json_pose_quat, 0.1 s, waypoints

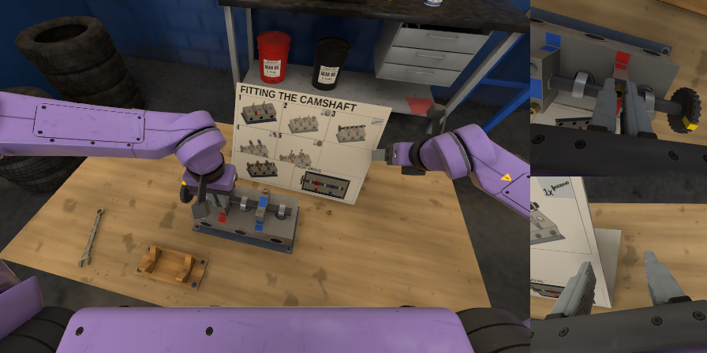R 482 -330 176, 62 0 -79, 0 -100 0, 59. L 359 109 156, 1 -1 -100, 16 99 0, 12. Base. Head 0 56. Camera 122 0 610, 56 0 -83, 0 -100 0
{"right": {"position": [0.482, -0.330, 0.176], "rotation": [0.001, -0.945, 0.001, -0.328], "gripper": 0.059}, "left": {"position": [0.359, 0.109, 0.156], "rotation": [0.003, 0.080, 0.997, -0.003], "gripper": 0.012}, "base": [0.000, 0.000, 0.000], "head": [0.000, 0.978]}

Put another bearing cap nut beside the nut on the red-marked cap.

{"right": {"position": [0.482, -0.330, 0.177]}, "left": {"position": [0.359, 0.109, 0.157], "rotation": [0.002, 0.272, 0.962, 0.001], "gripper": 0.000}, "head": [0.014, 0.974]}
